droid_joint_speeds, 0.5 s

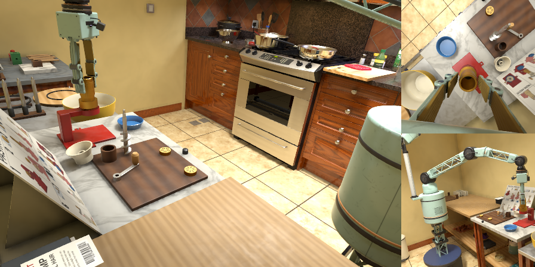R joints 153 68 42 0 70 166, -929 -491 997, 0 0 -100, 65 -76 0, 66. Torso joints 221. Base. Camera 64 -814 1299, -66 61 -44, 65 76 7

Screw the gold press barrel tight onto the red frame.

[0.00, 0.01, -0.02, 0.00, 0.01, -0.76, 0.62, 0.000, 0.000, 0.000, 0.000]
